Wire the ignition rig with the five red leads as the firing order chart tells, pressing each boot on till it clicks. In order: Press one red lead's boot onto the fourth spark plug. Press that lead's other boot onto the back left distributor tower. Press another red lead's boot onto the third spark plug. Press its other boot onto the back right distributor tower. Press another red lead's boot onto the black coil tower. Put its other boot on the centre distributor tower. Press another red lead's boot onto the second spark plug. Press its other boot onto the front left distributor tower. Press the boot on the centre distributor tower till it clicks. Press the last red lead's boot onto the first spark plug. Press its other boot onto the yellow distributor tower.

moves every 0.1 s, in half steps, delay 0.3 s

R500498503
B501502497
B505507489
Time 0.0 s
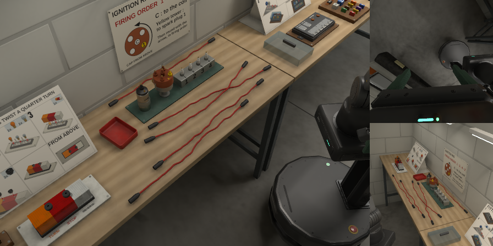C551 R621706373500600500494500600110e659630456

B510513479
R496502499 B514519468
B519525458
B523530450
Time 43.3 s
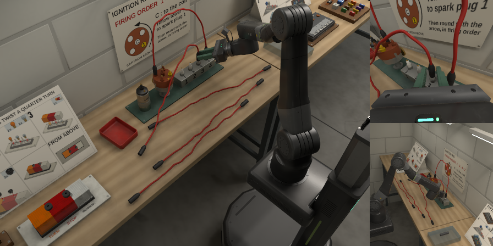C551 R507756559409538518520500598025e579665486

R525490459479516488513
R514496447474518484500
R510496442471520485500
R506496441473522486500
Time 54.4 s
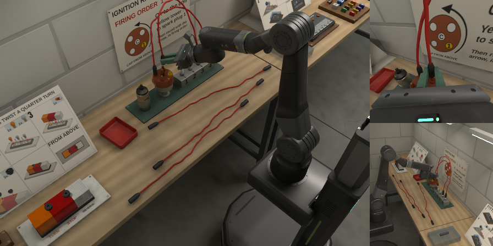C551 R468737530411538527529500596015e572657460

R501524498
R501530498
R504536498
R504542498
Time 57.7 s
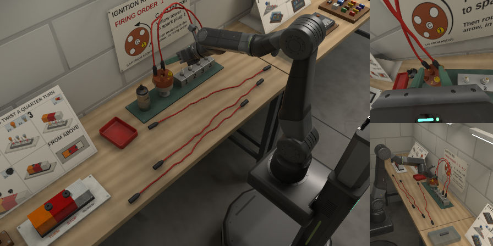C551 R475735524420556523550539578038e578654452

R494508469471524498500
R492512468470524496500
R492516465470524496500
R492520465473526496500
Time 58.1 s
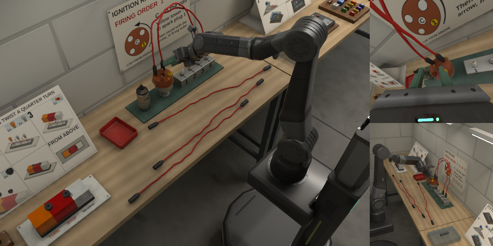C551 R475734519425563523562554557038e579654449

R490522464473526496500
R491524463473526496500
R491526463472526493500
R490528461472526493500
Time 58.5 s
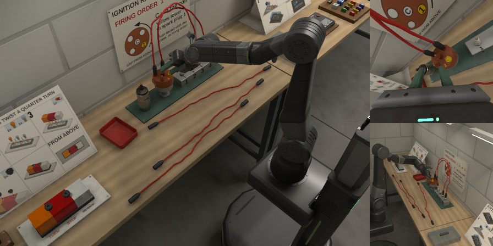C551 R473738512432570522573561531038e577654448

R489528463474526494500
R490530464473524492500
R490530464473524492500
R490530464473524492500
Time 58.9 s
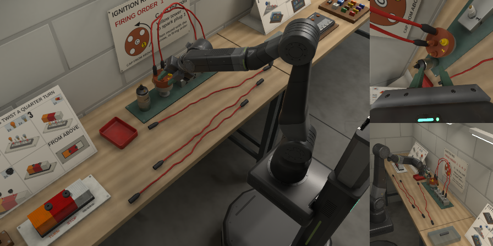C551 R470744503440577519579561503038e574655447

R490530464472524490500
R489528466472524490500
R489530468473524489500
R489528468473524489500
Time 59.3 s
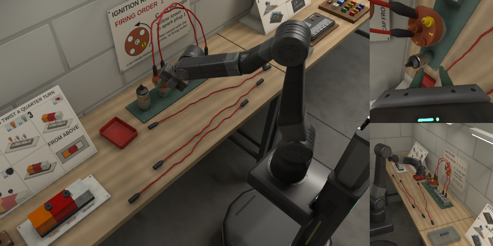C551 R468750496447584514581555479038e568656447

R491528470472522490500
R491526473472522490500
R493526474472522488500
R490524474472520488500
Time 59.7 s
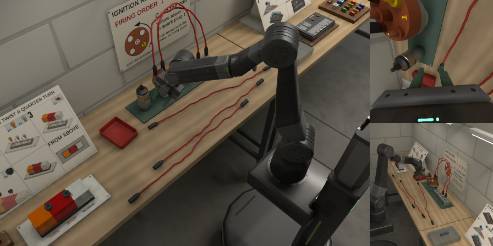C551 R465758488458590504578539450038e561658448

R492524478473518489500
R495524481473518489500
R496520486476516491500
R497516490484510495500
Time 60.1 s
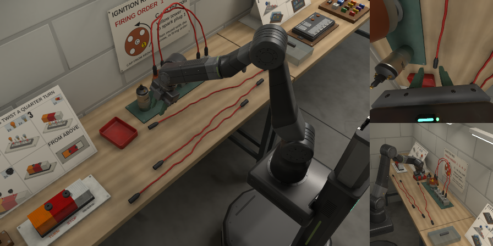C551 R462764482465593490570519432038e554661450

R499508494490506497500
R502502497
R501498498500500500500
hold
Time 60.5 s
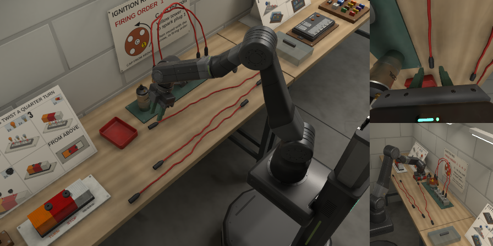C551 R461769479470593478563502422038e548664453

R503498500
hold
hold
R504498501
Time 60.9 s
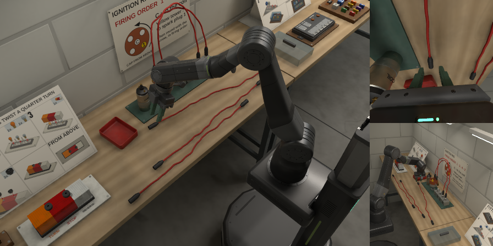C551 R461769478471593477562500421038e547665454

hold
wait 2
R500514497
R497530495
R495538493
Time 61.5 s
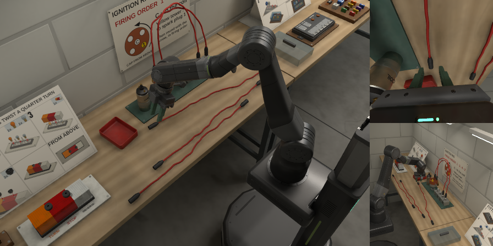C551 R461769478471593477562500421038e547665454

R492538494
R493532492
R495524493
R498510496
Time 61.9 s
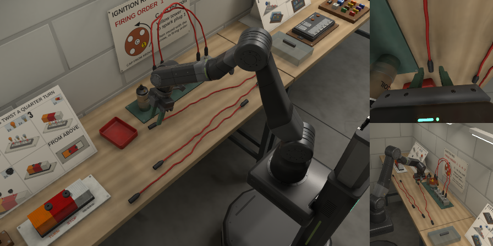C551 R460774478471593477562500421038e544666454

hold
R503498500
R503498500500500500462
hold
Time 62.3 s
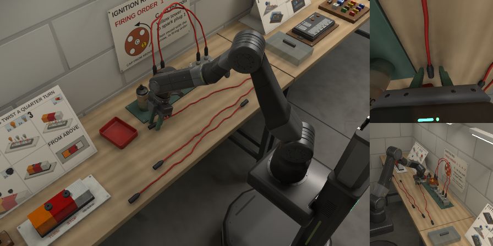C551 R458780476471593477562500421038e540668455

hold
hold
hold
hold
hold
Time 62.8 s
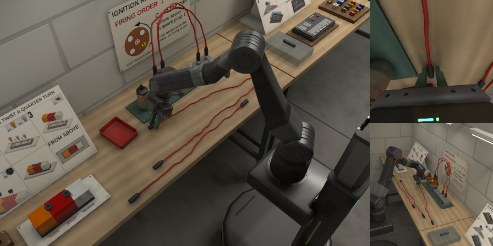C551 R458780476471593477562500421017e540668455

hold
R505482504503500500500
R506466505508498496500
R506460505516492492500
R505460507524488489500
R503458510530486485500
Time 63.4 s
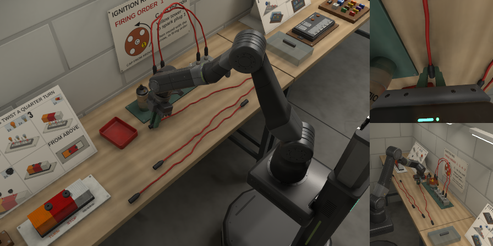C551 R459778477471593478562501422016e541668455

R500454510532486485500
R498456512531486486500
R497456513530486485500
R495458516530486485500
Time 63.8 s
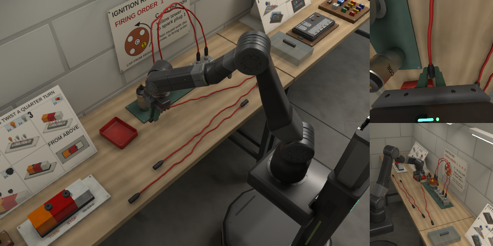C551 R459769479482598494570509429016e544666450

R493460518530486485500
R495460519530486485500
R494458521531486486500
R494460521532486485500
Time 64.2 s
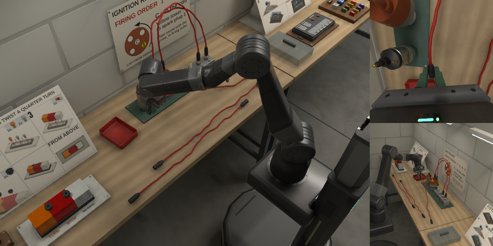C551 R458760482492598516578516440016e543666446

R493462522531486484500
R493464522530484485500
R493464525530486485500
R494466526531486484500
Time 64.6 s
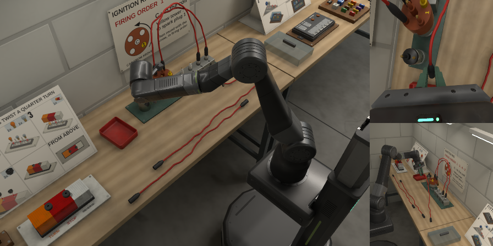C551 R456751486500592538586519453016e540667443

R493470525531486484500
R492470527530486485500
R492472527530486485500
R493476525531486484500
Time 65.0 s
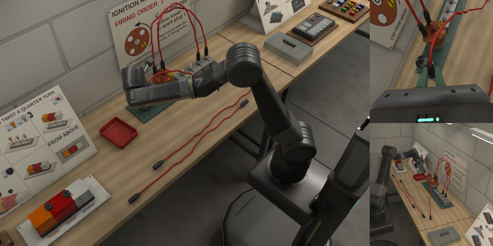C551 R453744492505581559593518468016e537669441

R491480524531486484500
R491482524530486485500
R493488522530486485500
R495494519528486487500
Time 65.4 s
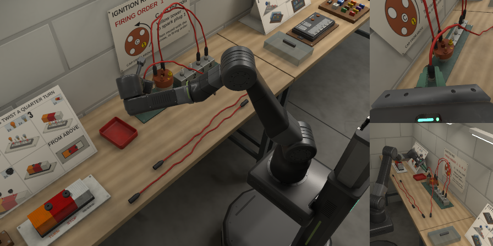C551 R451739497507567574597513480016e533672440

R498496516526488487500
R500500510520490491500
R501502506513494493500
R503500502
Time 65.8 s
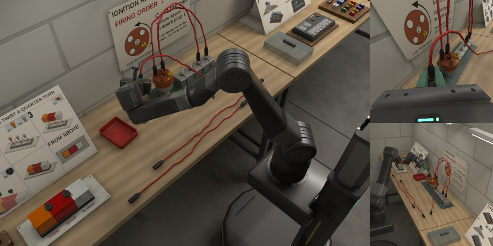C551 R449736502504546589600504494016e530674440

R504498501503500500500
hold
hold
hold
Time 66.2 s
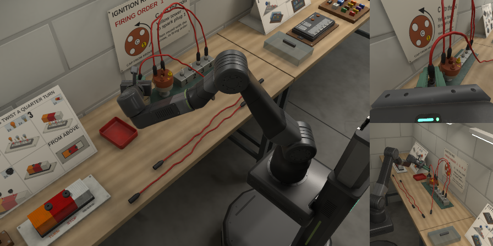C551 R448737503502538593600500497016e528675441

hold
R500504503
R499510504
R500516503
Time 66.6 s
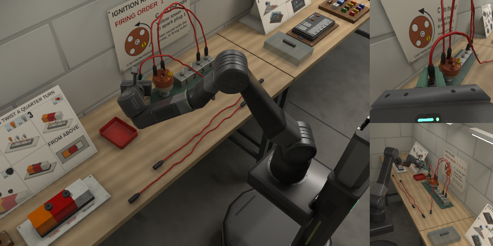C551 R448737503502537593600500497016e528675441

R503520500
R503524500
R503528500
R506534502498500499500
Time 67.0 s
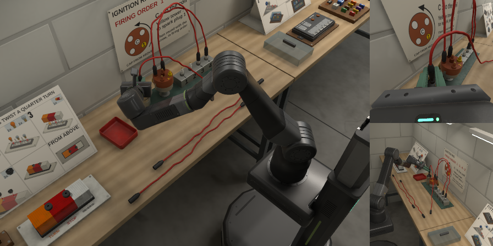C551 R448739504502537593600500497016e527676441

R506538502
R505538504
R506530502
R505520504
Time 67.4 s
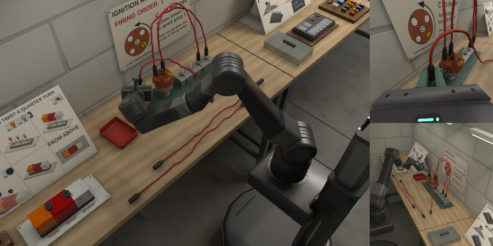C551 R447743503501535594600502498016e525678441

R506510502
R506502502
R506494502
hold
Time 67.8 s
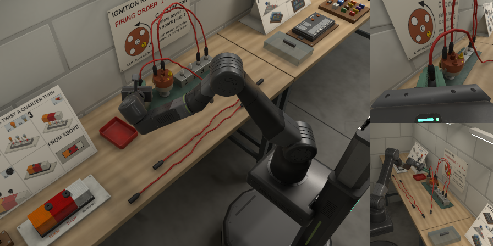C551 R447743503501535594600501498016e525678441

hold
hold
hold
hold
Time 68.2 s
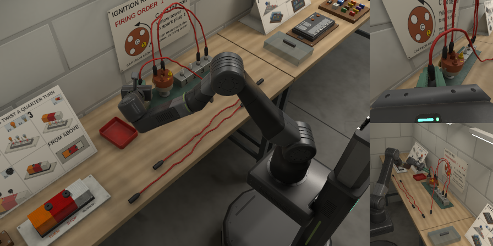C551 R447743504502537593600500498016e526678441

hold
hold
hold
hold
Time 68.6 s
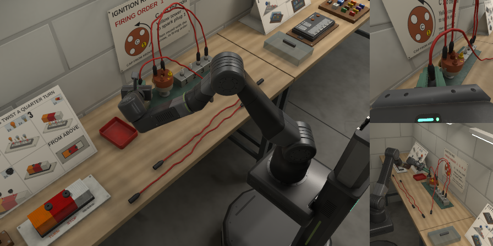C551 R447743504502538593600500498016e526677441

hold
hold
hold
R506494502500502500510
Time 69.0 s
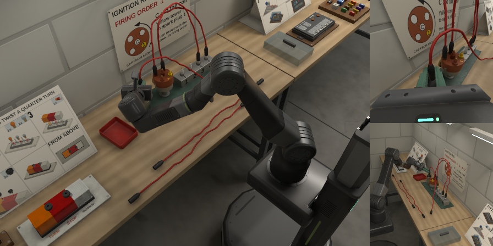C551 R447743504502538593600500498016e526677441

R506494502500502500508
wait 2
R502492488
R501484470
R503480464497494495500
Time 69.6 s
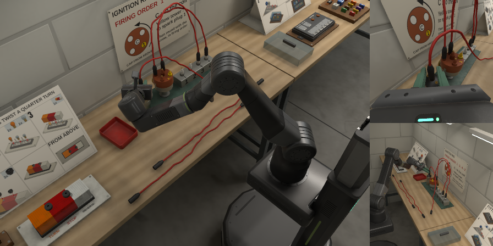C551 R448743504502538593600500497026e526677441

R506486469488484486500
R512494479483480479500
R520498485482480478500
R526502490482478478514
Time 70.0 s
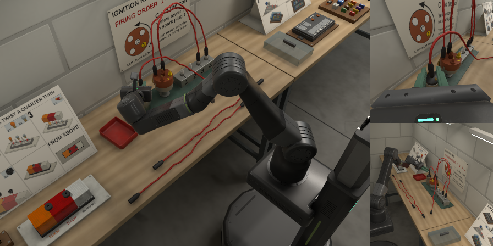C551 R448741500502538592600500498024e527676439

R533504493482478478500
R540506498482478478500
R546508503480478477500
R551512510480478477500
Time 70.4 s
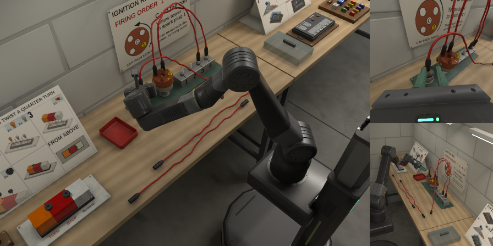C551 R451740495494551586597483517024e536670438

R556514514482478478500
R562514519482478478500
R568516524482480478500
R572518529480480477500
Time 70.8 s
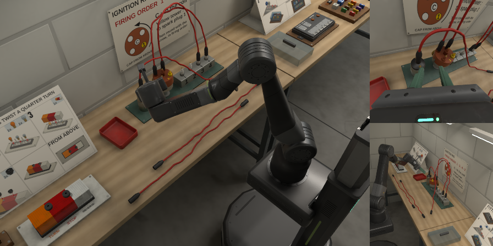C551 R459742496491562578590471534038e546664440

R575518534480478477500
R579520539482478478500
R582522542482478478500
R584522546483478476500
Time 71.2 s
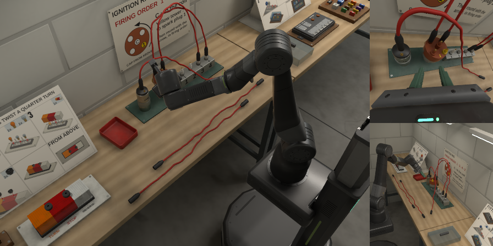C551 R475746501491576565574462555038e558659443

R585520550483478476500
R587520551482478475500
R586520553482478475500
R584520554483478476500
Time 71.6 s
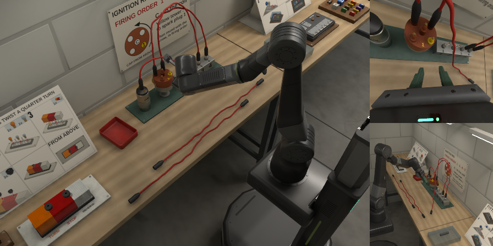C551 R493751511495585552556459572038e567656446

R583520553483478476500
R583520550483478476500
R581518549483478476500
R578518547483478476500
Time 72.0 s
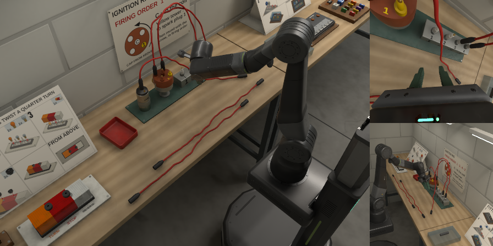C551 R511756523503592540535462585038e571656451

R575518544482478475500
R572516542482478475500
R569516539483478476500
R565516534485478478500
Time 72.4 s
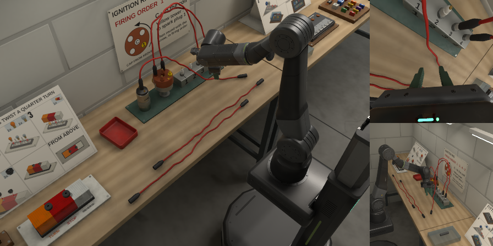C551 R529761534514595528514470594038e571657458

R560516530483478476500
R553516524483478476500
R543516516486480479500
R533514511488484483500
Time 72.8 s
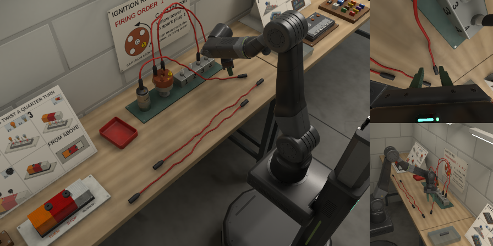C551 R544765543527595519493483598038e569659467

R519510505490488487500
R509506502496492492500
hold
R502498497500500500500
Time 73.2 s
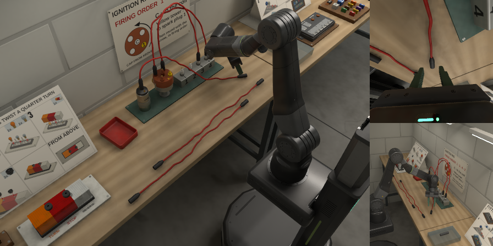C551 R553768547538592513477495597038e566662474

hold
hold
hold
hold
